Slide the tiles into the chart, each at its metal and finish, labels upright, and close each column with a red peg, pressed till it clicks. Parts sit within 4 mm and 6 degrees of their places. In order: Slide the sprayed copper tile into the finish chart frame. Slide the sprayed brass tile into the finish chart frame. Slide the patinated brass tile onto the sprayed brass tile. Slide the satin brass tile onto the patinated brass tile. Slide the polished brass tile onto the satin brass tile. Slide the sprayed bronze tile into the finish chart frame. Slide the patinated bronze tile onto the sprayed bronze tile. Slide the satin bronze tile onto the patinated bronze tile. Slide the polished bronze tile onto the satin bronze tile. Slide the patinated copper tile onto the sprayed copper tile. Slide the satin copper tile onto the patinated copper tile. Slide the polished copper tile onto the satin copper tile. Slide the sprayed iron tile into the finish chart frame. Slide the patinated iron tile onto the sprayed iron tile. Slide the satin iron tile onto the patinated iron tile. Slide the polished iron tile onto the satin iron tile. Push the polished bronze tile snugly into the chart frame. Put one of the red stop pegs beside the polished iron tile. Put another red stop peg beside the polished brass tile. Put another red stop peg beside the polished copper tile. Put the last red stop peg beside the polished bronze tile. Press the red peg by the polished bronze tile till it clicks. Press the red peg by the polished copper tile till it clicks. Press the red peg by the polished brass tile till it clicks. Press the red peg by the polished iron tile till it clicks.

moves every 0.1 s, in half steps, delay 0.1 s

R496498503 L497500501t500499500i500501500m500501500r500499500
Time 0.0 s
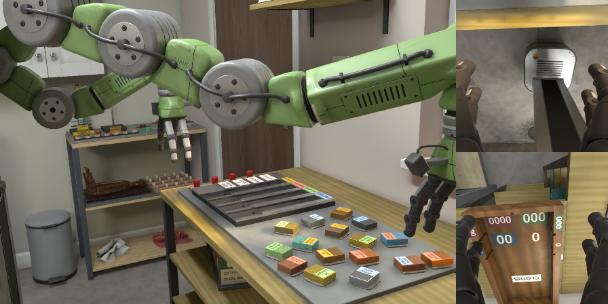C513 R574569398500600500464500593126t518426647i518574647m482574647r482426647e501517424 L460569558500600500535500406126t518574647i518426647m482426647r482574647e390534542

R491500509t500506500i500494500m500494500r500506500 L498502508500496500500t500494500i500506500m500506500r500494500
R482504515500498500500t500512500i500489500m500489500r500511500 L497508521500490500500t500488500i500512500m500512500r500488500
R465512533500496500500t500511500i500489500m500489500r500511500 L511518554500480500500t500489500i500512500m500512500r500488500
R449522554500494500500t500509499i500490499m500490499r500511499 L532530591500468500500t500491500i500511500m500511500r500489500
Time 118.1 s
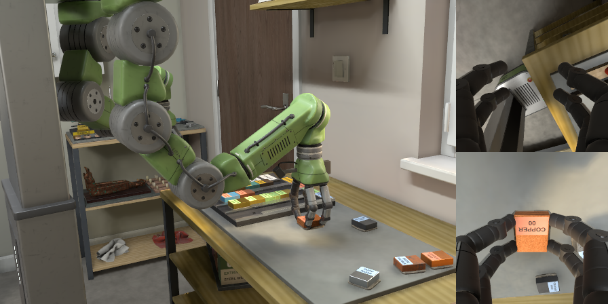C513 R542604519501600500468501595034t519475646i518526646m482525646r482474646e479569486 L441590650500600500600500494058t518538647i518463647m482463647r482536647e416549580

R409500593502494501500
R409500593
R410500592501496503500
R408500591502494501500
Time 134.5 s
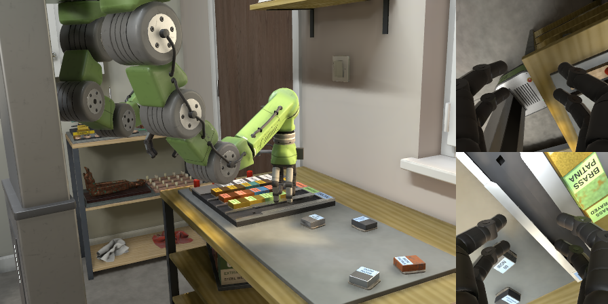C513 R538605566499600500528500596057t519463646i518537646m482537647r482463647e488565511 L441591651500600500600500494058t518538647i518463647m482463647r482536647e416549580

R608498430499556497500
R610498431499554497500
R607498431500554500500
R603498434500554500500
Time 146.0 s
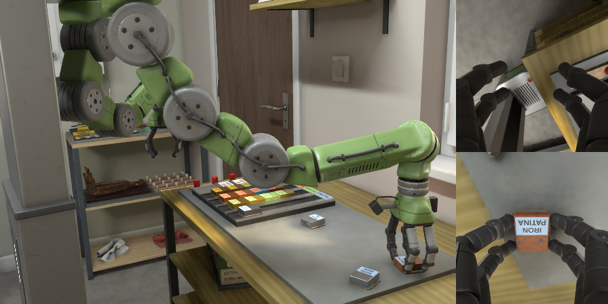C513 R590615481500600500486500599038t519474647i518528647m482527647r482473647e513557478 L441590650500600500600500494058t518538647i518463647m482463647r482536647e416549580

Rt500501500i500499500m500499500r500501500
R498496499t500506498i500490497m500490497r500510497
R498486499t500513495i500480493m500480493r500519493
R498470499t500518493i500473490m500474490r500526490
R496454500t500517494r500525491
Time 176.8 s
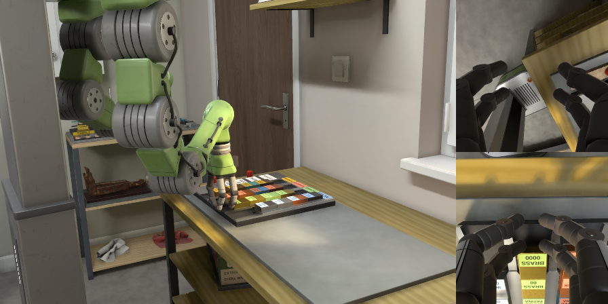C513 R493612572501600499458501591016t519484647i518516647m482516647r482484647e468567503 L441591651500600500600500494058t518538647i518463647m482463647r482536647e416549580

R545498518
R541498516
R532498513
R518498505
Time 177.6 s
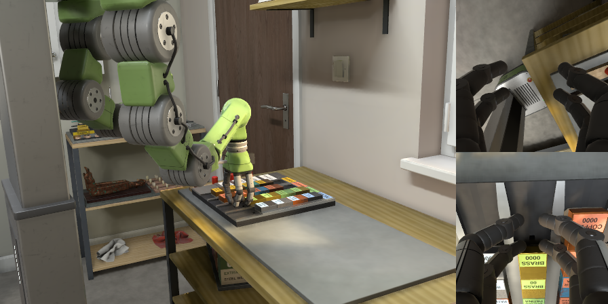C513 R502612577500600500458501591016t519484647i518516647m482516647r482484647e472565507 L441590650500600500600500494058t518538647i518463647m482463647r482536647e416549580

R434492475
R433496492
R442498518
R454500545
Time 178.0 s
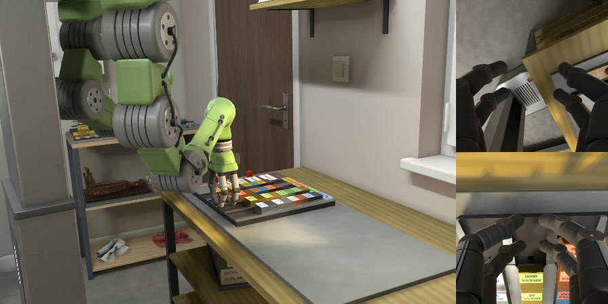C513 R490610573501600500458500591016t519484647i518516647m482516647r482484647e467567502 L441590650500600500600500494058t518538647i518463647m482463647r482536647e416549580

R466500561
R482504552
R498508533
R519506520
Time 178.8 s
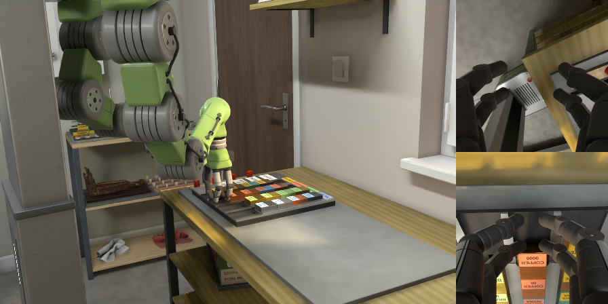C513 R489612589500600499458501591016t519484647i518516647m482516647r482484647e469563516 L441590650500600500600500494058t518538647i518463647m482463647r482536647e416549580

R530498512
R518498505
hold
R489494491
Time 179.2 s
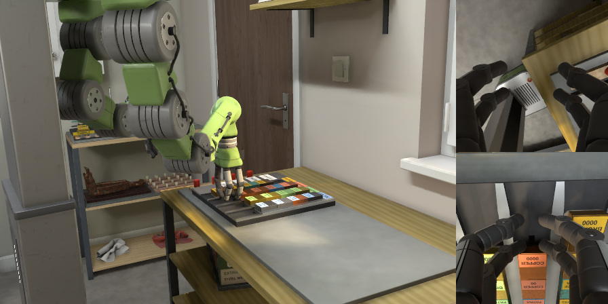C513 R496612592500600499458501591016t519484647i518516647m482516647r482484647e472561519 L441591651500600500600500494058t518538647i518463647m482463647r482536647e416549580

R474492485
R451492477
R435494473
R431494492
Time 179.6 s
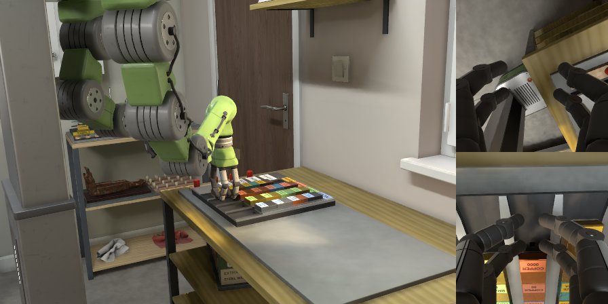C513 R489611589501600500458500591016t519484647i518516647m482516647r482484647e468564515 L441591651500600500600500494058t518538647i518463647m482463647r482536647e416549580

R442496518
R453498547
R466502561
R482504552
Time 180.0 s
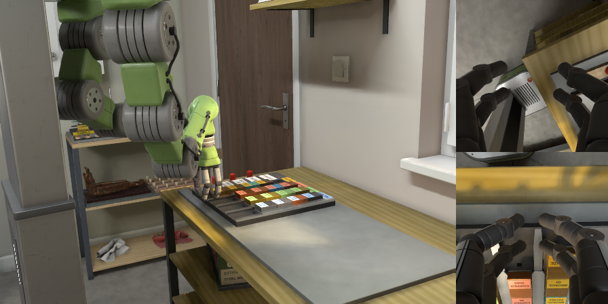C513 R478610593501600500458501591016t519484647i518516647m482516647r482484647e466562518 L440590650500600500600500494058t518538647i518463647m482463647r482536647e416549580

R499508534
R519506520
R535500515
R543498517
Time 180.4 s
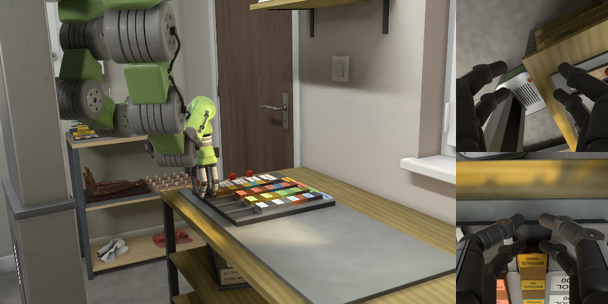C513 R479612602501600499458501591016t519484647i518516647m482516647r482484647e467558527 L441591651500600500600500494058t518538647i518463647m482463647r482536647e416549580

R547500519
R540498518
R532498513
R518498505
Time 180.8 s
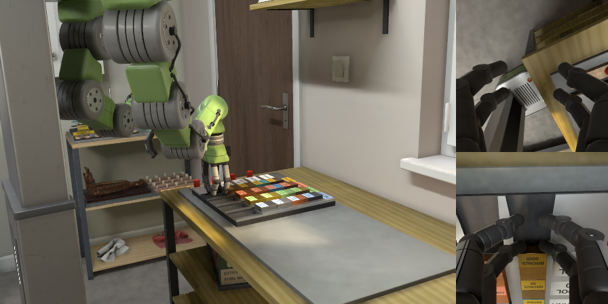C513 R487612606500600499458501591016t519484647i518516647m482516647r482484647e470555531 L441591651500600500600500494058t518538647i518463647m482463647r482536647e416549580

R507498499
hold
hold
hold
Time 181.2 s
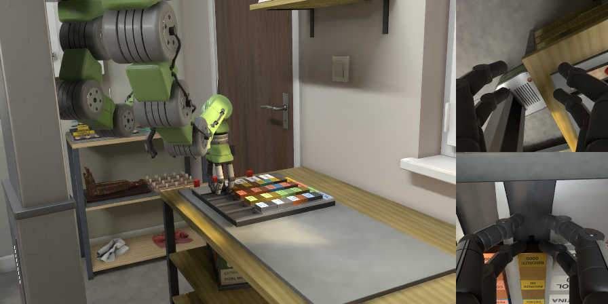C513 R489612607500600500458500591016t519484647i518516647m482516647r482484647e471554532 L440590650500600500600500494058t518538647i518463647m482463647r482536647e416549580

hold
hold
R501498498
R501496498
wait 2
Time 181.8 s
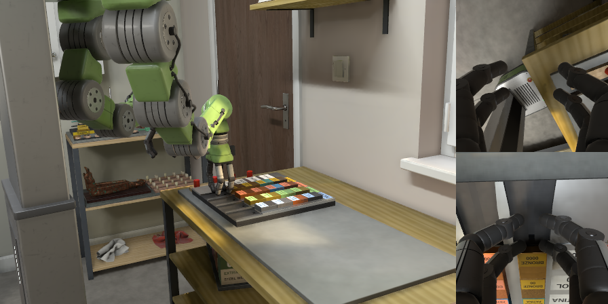C513 R489612607501600500458500591016t519484647i518516647m482516647r482484647e471554532 L441591650500600500600500494058t518538647i518463647m482463647r482536647e416549580

hold
R497496496t500495500i500505500m500505499r500493499 L503500495500492500500t500494500i500506500m500506500r500494500
R496490495t500489500i500511500m500512499r500486499 L508502490502480501500t500488500i500511500m500511500r500490500
R496476495t500486500i500514500m500518499r500480499 L515508485503460499500t500493498i500510498m500510498r500489498
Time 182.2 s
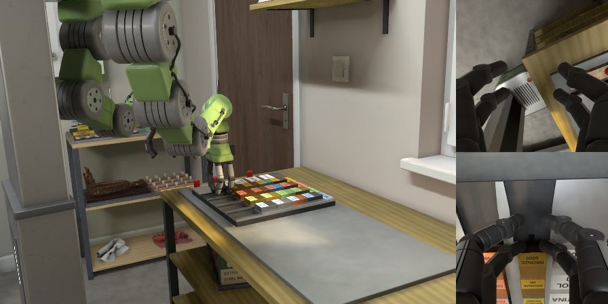C513 R489611607501600500458500591021t519481647i518518647m482518646r482482646e471554531 L441591650500600500600500498053t518535647i518466647m482466647r482534647e416550580

R497462494m500513500r500488500 L520512481504442500500t500498500i500501500m500501500r500499500e502518488
R505460487m500505501r500496501 L527514476504426500500t500498500i500502500m500502500r500498500e503520486
R517468473 L531516474505418503500t500489498i500514497m500514497r500486497
R535480449 L532518472505414503500t500498500i500501500m500501500r500498500
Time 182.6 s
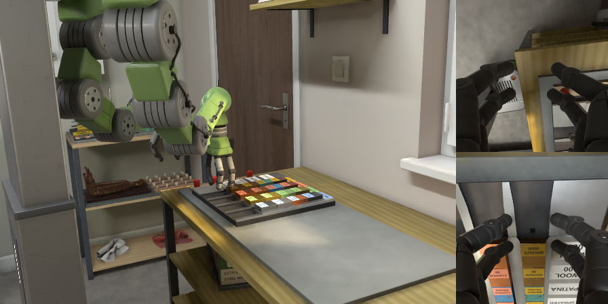C513 R490605605501600500458500591045t519469647i518530647m482532646r482468646e472554530 L446594647499600503591500541040t518528647i518472646m482472646r482528646e417555577

R552484431m500499500r500501500e508512477 L534518471503412502500t500494499i500507499m500507499r500492499e508518493
R566488411 L534518471503410502500t500504501i500495502m500495502r500506502
R574486400 L533518473503410504500
R577488394 L533520473502410505500
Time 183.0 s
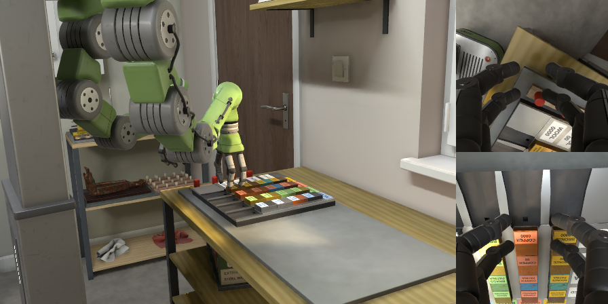C513 R499602593501600500458500591046t519469647i518531647m482531647r482469647e474557522 L452597642495600503556500583028t518523646i518478645m482478645r482521646e418558576

R576486396 L532518475502412505500
R579486395 L532518476502414505500i500499500m500499500
R579486395 L529516477500420504500
R579486395 L525514480499434502500
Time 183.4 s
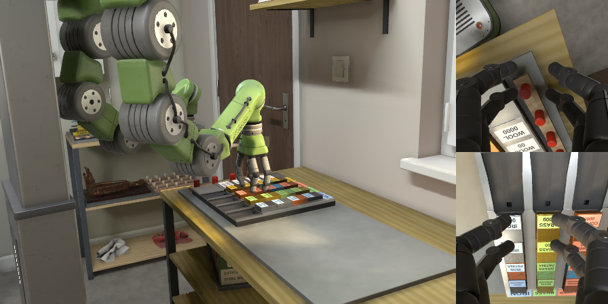C513 R518598569500600501458500591046t519469647i518531647m482531647r482469647e478560505 L460602636489599499488500599036t518526646i518474647m482474647r482526647e422561578

R577486394 L518514485499452502500
R577486394 L509510489500472500500
R577486394 L503506495500488500500
R575486398 L499502497500496500500
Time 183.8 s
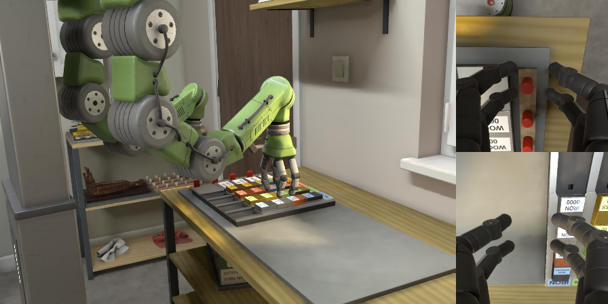C513 R532596550500600501458500591046t519469647i518531647m482531647r482469647e480559498 L463605634489599495460500591036t518526646i518474647m482474647r482526647e423563579

R571488405
R559490423
R544492442
R524494465
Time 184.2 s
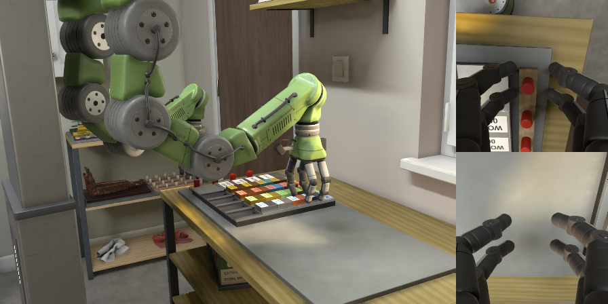C513 R547593530500600500458500591046t519469647i518531647m482531647r482469647e485556492 L463605634489599495458500591036t518526646i518474647m482474647r482526647e423563579

R509496484
hold
hold
hold
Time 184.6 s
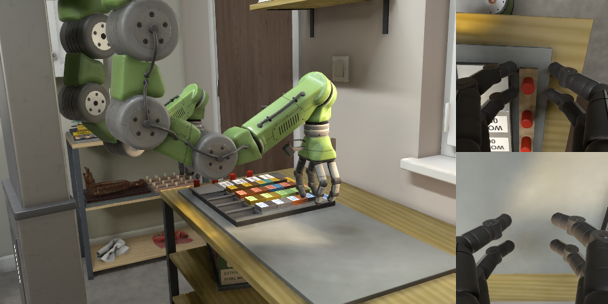C513 R550593526500600500458500591046t519469647i518531647m482531647r482469647e486556491 L463605634489599495458500591036t518526646i518474647m482474647r482526647e423563579

L499500497
hold
R498500499
hold
L498498499
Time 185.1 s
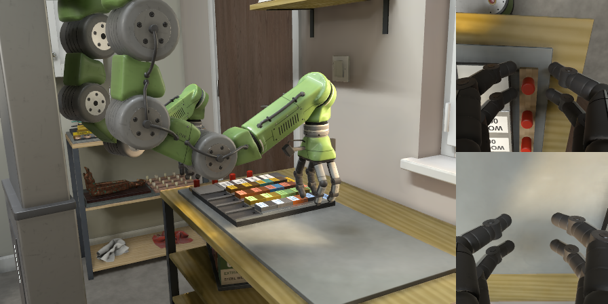C513 R549593527500600499458501591046t519469647i518531647m482531647r482469647e486556491 L463605633489599495458500591036t518526646i518474647m482474647r482526647e423563579

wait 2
L502502497t500498500i500503500m500503500r500497500
L505508496i500504499m500504499r500495499
L506516494t500489497i500517495m500517495r500482495e501506498
L505520496t500497500i500502500m500502500r500498500e499504497
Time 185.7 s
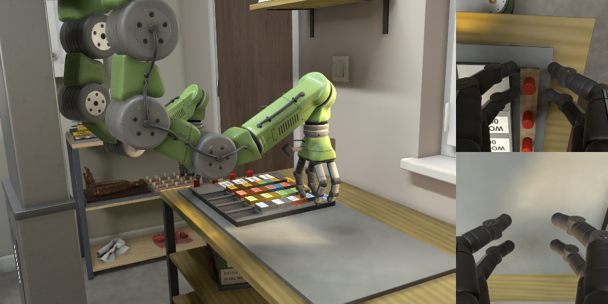C513 R549593527500600500458501591046t519469647i518531647m482531647r482469647e486556492 L464606633489599495458500591032t518525646i518476646m482476646r482524647e423564579

L502522497t500492498i500511497m500511497r500488497e499506497
L499518497t500503501i500494502m500494502r500507502e499506497
L499510497m500494502e498502499
L497508496m500493502r500508502e498500499
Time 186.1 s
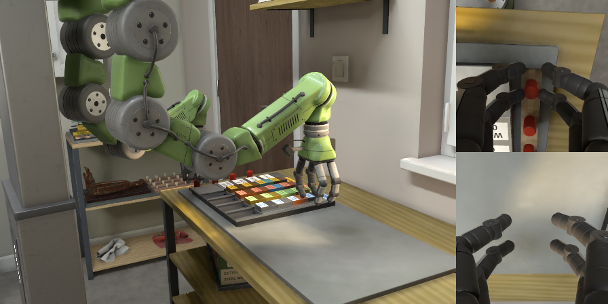C513 R549593527500600500458501591046t519469647i518531647m482531647r482469647e486556492 L464610633489599495458500591016t518518645i518485644m482484645r482516645e423565578

Lt500502501i500496501
Lm500499501r500501501
L498498499
Lm500501500r500499500
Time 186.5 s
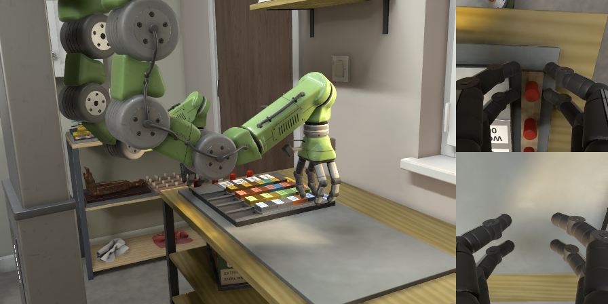C513 R549593527500600499458501591046t519469647i518531647m482531647r482469647e486556492 L464611633489599495458500591028t518522646i518478646m482477647r482522647e423565578

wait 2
Lm500511498r500489498
Lm500515495r500485495
Lm500515495r500485495
Lm500515494r500485494
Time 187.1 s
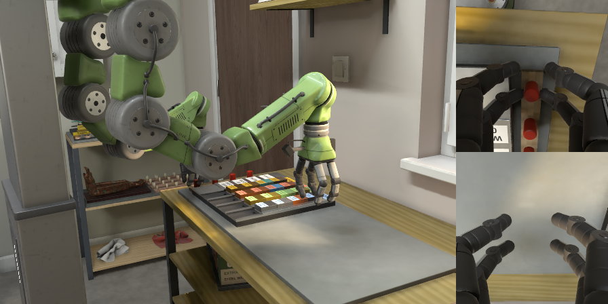C513 R549593527500600499458501591046t519469647i518531647m482531647r482469647e486556492 L464611633489599495458500591028t518522646i518478646m482484646r482516646e423565578

hold
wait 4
L498488499
L498474499
L499456497
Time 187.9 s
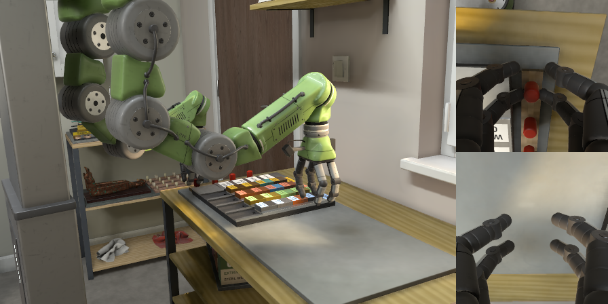C513 R549593527500600499458501591046t519469647i518531647m482531647r482469647e486556492 L464609633489599495458500591028t518522646i518478646m482484645r482516646e423563578

L501446494
L511452481
L520468463
L538486436
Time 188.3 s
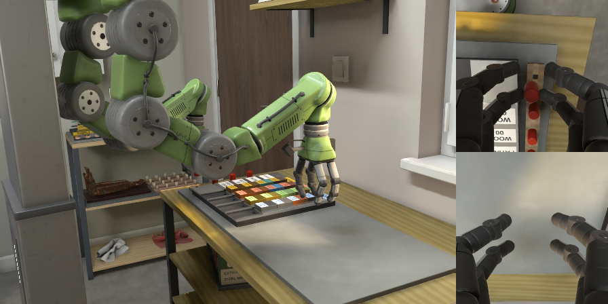C513 R549593527500600499458501591046t519469647i518531647m482531647r482469647e486556492 L466600630489599495458500591028t518522646i518478646m482484645r482516646e423559578

L550496414
L559500398
L565498392
L567498388
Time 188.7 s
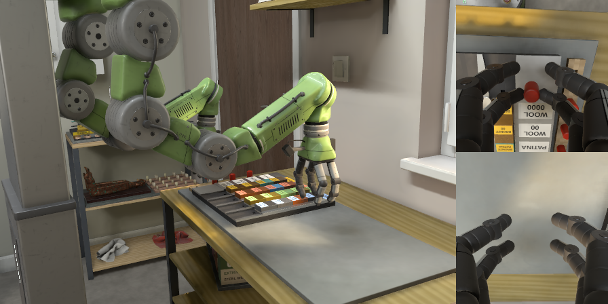C513 R549593527500600499458501591046t519469647i518531647m482531647r482469647e486556492 L477599612488599496458499591028t518522646i518478646m482484645r482516646e423557572

L567500388
L567500388
L567500388
L567498388
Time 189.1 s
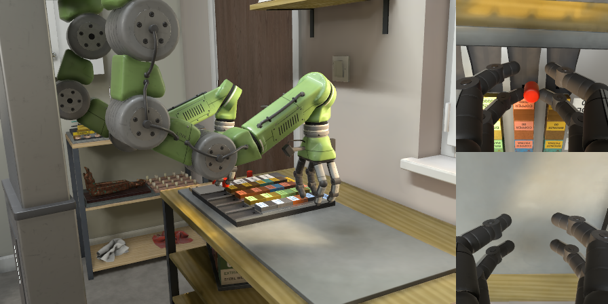C513 R549593527500600499458501591046t519469647i518531647m482531647r482469647e486556492 L493599586488599496458499591028t518522646i518478646m482484645r482516646e428556568

L566498390
L560498401
L550500414
L534508439
